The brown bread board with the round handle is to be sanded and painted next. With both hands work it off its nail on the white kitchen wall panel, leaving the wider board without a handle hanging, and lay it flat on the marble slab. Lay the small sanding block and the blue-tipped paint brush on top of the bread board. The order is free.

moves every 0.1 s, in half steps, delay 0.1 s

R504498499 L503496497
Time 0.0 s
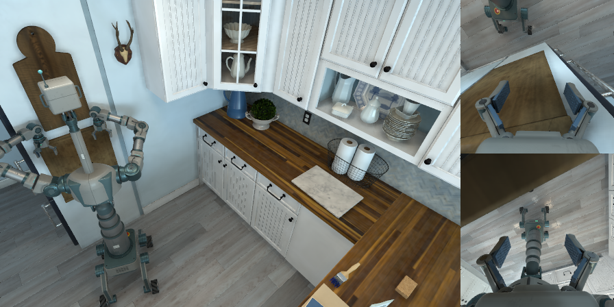C539 R279813659500600499595500533096e353789659 L205813606500600499405500467096e177765532

B498497503
B494488512
R505496497 L506496499 B488476525
B482464537
B478455546
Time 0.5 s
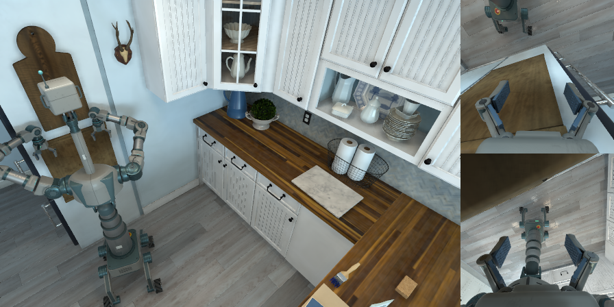C539 R279813657501600499593499537096e355789660 L207814600501600499407501463096e183765526

B475448552
R511498502 B473444557
B473443558
B474446557
B476451552
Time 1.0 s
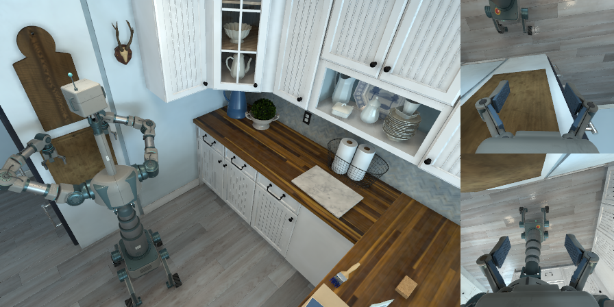C539 R293813649500600499583500555096e365789666 L234813578500600499417499445096e221764502

B479458545
B483466535
B488477524
B494489511
hold
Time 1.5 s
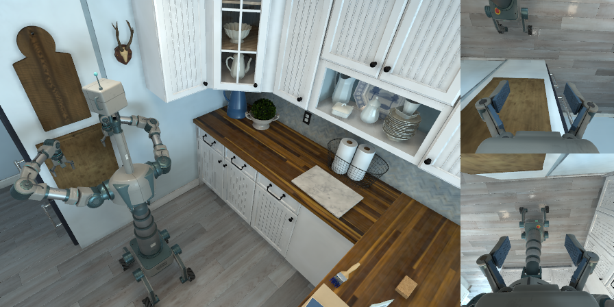C539 R301813644500600499575501566096e368789670 L252812567500600499425499434096e252765487

hold
hold
hold
hold
hold
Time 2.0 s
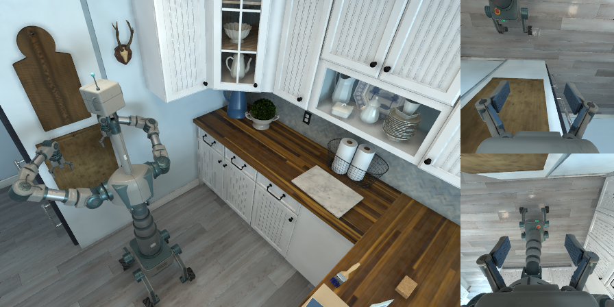C539 R299813643501600500575500566096e368789670 L250813566500600500425500434096e253765486

hold
hold
hold
hold
R504492499 L504492499
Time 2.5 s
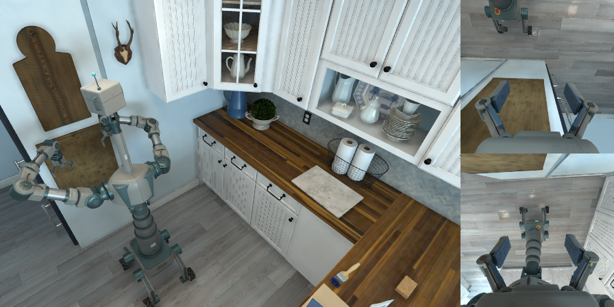C539 R299813644500600499575500566096e368789671 L251813566500600499425500434096e253765487

R504482499e494496499 L504482499e509476502
R504470499e491488498 L504470499e513458501
R506458499e493476495 L506458499e513446501
R506452499e494468493 L505450497e513444503
R504444499e492462491 L504442499e513444503
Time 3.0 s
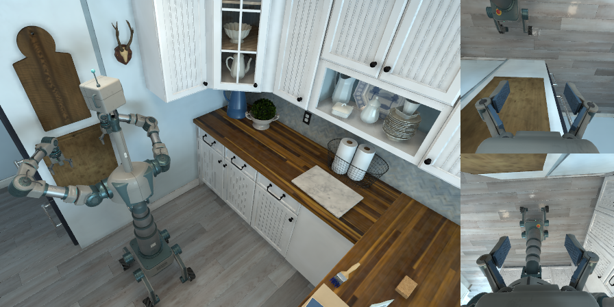C539 R299805643500600499575500566096e368786670 L251806566500600499425500434096e255758486

R504450499e494464493 L502448502e509448504
R502456500e497464495 L502456502e505452505
R502458500e497466495 L502458500e505454503
R504460499e497466497 L504460499e505456503
R504462499e499466496 L504460499e503456503
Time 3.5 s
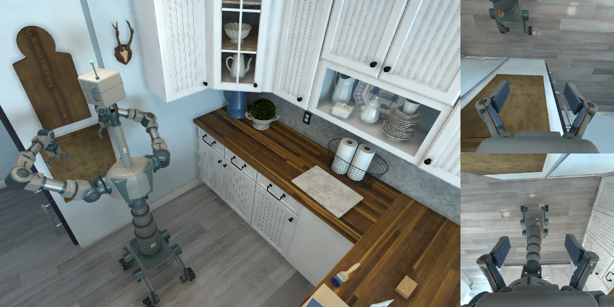C539 R299793643500600499575500566096e367775668 L250794566500600499425500434096e258744487

R504460501e499462496 L504458499e503456503
R502458502e499462496 L502458502e501456504
R502458502e497462497 L504458501e501456504
R504458499e497460497 L504456499e503454503
R504458499e500460498 L504456499e503454503
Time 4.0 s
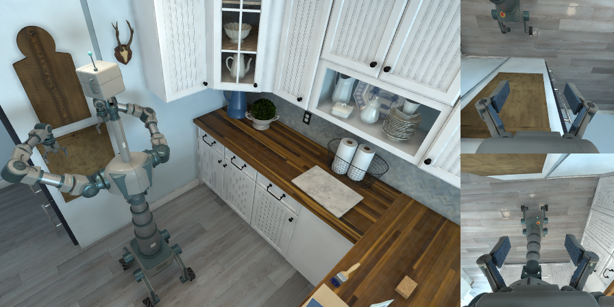C539 R299783643500600499575500566096e367765668 L251783566500600499425500434096e259732487

R504456499e497460497 L502456502e501456504
R504458501e498462498 L502458502e499458504
R504458501e498460498 L502456500e501456504
R504458499e498460498 L504458499e501456504
R504458499e498460498 L504458499e501456504
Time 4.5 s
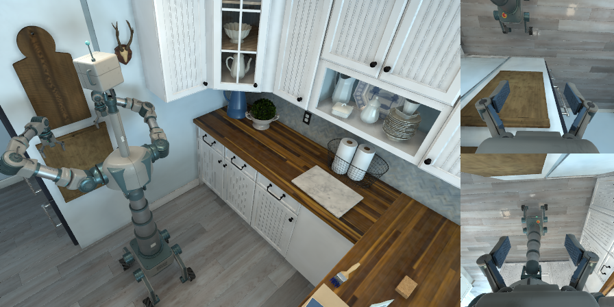C539 R299772644500600499575500566096e367754667 L250772566500600499425500434096e260720487

R504464499e498464500 L504464499e499458504
R502472500e498472500 L504472499e497464505
R502486500e498486500 L504484501e497480505
hold
hold
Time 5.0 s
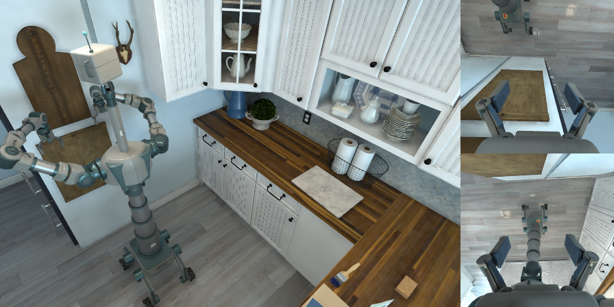C539 R299766643500600499575500566096e368746667 L250766566500600499425500434096e260710487

hold
hold
R506494499500500500460 L502496500
R503494497497502503460 L494500499504502501500
R499494494493504504460e504492499 L484504501509506504500
R494492489489506506468e510484500 L468512505518512506500
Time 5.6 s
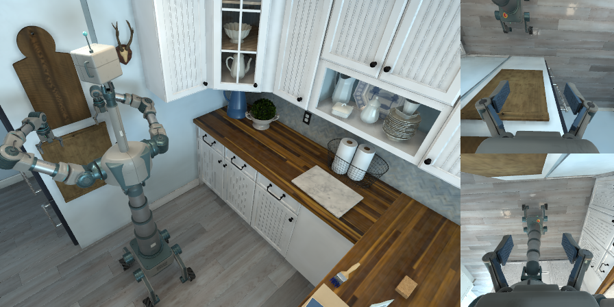C539 R299765643500600498575501566080e368746667 L250766566500600501424500434096e260711486

R488488484486510509500e512482499 L452516506523516509500
R488488480480512512500e513484501 L444520506527518511500
R485488479478512513500e517488502 L440522507529520512500
R488484480478512513500e517488502 L440524507532520514500
R488482480478514513500e511498504 L441526509530520514500
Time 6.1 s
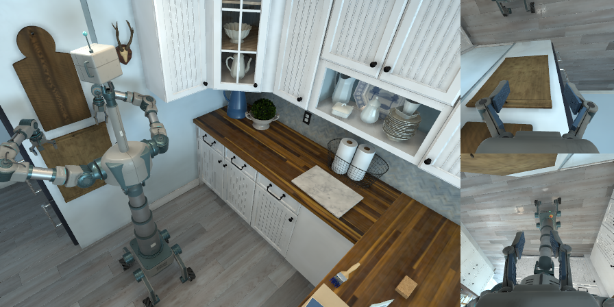C539 R295763639491598484580517557048e372741668 L236772568495597522415507447096e253724478

R488478482476514513500e508510507 L444528508528520516500
R488478482474514512500 L449530509529520520500
R488476484474514512500 L453532508527518523500
R488474484474514512500 L455532508527518523500
R488472484473514510500 L459534509525516523500
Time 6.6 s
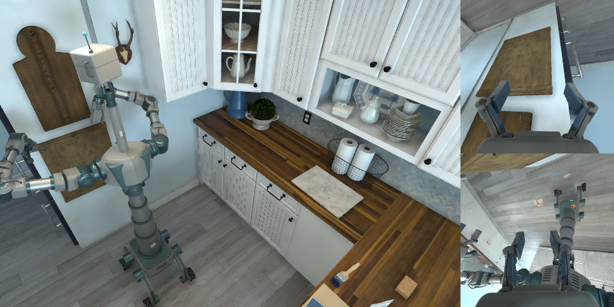C539 R291758634478591465584536540048e374743669 L221780571487587548406505466096e248749468

R488470484473514508500 L463534510524516526500
R489468488471514508500 L468536513524514527500
R490464490472514510500e497524507 L472536514522512528500
R492464491471514508500 L477538515521512530500
R492462491471514506500 L481536516521512530500
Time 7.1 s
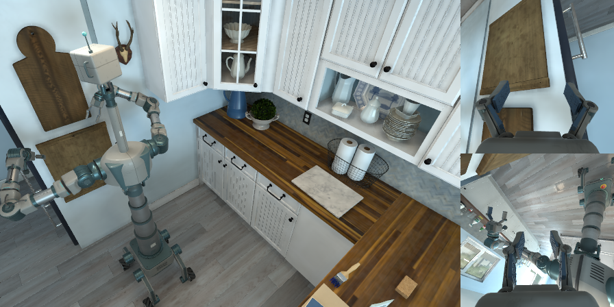C539 R286751630465578448584550518048e375747671 L211791574479569569402489480096e247783467

R492460493471516506500 L486534521521510530500e527576500
R493458495469514507500 L493530524519508533500
R496456499469514507500 L497532525517508533500
R496456501469514507500 L502530526517508533500
R497454503469514507500 L506528529518506535500
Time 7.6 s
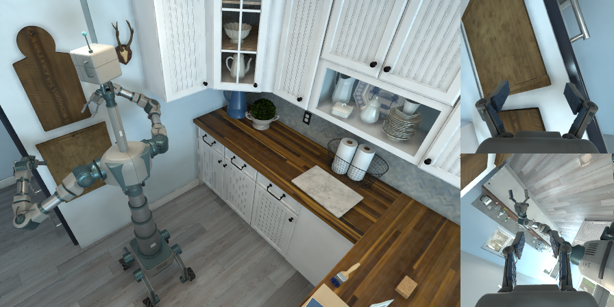C539 R283740629453559434582556491048e377751673 L207801580470548582407465486096e254804468

R497452505468512505500 L511524532516504535500
R497452507466512503500 L516520535516502535500
R498452511466512505500 L521516539514500536500
R501452512468512505500 L525512540514500536500
R501450514468510503500 L527508541514500536500
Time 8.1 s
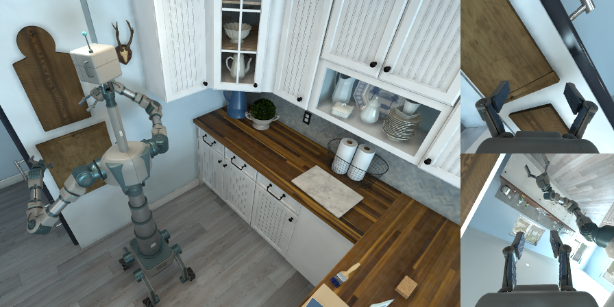C539 R282728631443536426578552465048e378755674 L209808590461524589423439483096e262820472

R502450518466510503500 L532504544512498536500
R504450520466510503500 L534496546512496536500
R507452523466510503500 L539492547511494534500
R507452525466508503500e505510503 L543486548510492535500
R508450527466508503500e507510503 L545480550510490535500
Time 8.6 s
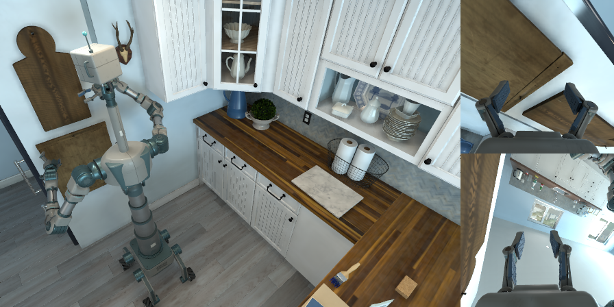C539 R281715636435511425573539444048e380758675 L217809602455499589448419473096e273837485

R508452529465508501500e507512503 L545474550510490537500
R511454532465506501500e505512503 L547470549510488535500
R511454534466506503500 L547464549510488535500
R512456536466506503500 L549458549509486533500
R512456536465506501500 L551454546509484533500
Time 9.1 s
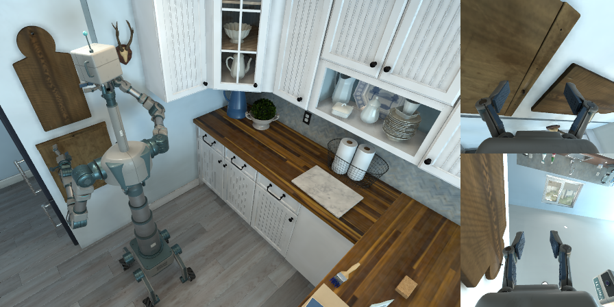C539 R283703645431487429568520430048e382761676 L229802615451476583480410462096e289850506

R515458540465506501500 L552450544509484533500
R515460542466504503500 L552442542509482533500
R515462542466504503500 L551436538509480531500
R515464542468504503500 L551434536508478529500
R517466541470502502500 L548434531506478527500
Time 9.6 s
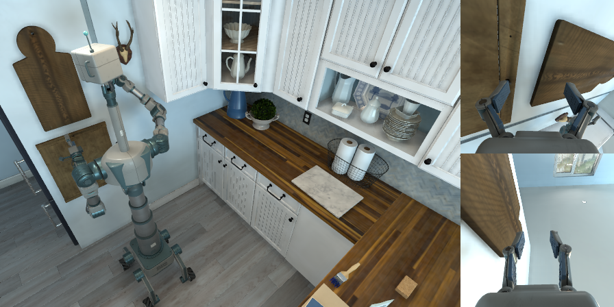C539 R286693656428465440565497424048e384764677 L242788628448454572515412454096e307854530

R516468537472502502500 L545438527505482525500
R509474525478502501500 L533454520506486519500
R504482511486502501500 L521470510504492511500
R500490502 L509484502503496505500
R499494496498500500500
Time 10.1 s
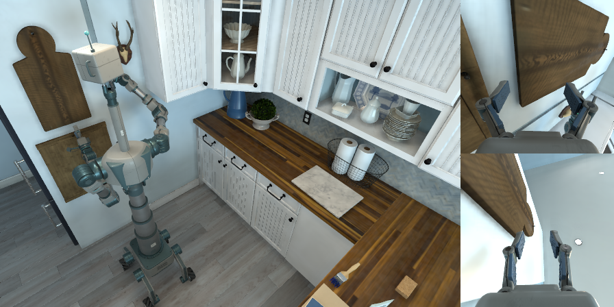C539 R289686666427452451564481425048e386765677 L253774635448440561539420454096e321849548

hold
hold
R499498494
hold
R500496492 L501496494
R500496490 L501494494
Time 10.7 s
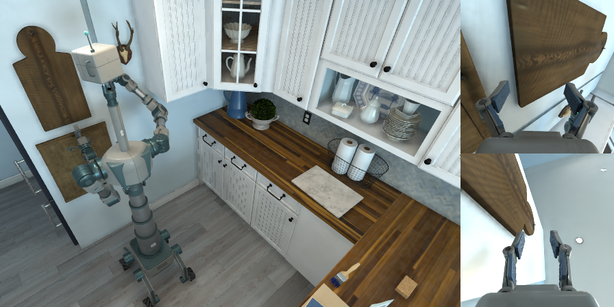C539 R289686666427451451564480425048e386765677 L253774635449439561540421454096e322849548

R500496492 L501494494
hold
hold
L489492504
L476486513
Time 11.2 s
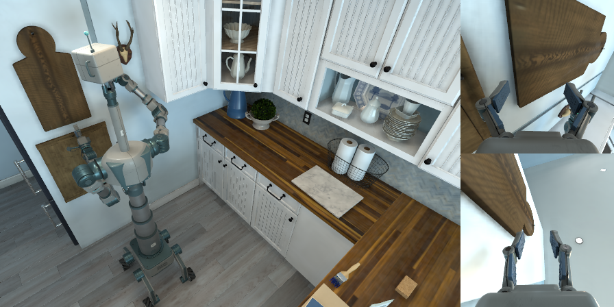C539 R289686665427452451564480425048e386765677 L253773634449439561540421454096e322849548

L462478523500498498500
L454476526
L460476525
L471480518
R501496494 L482480510
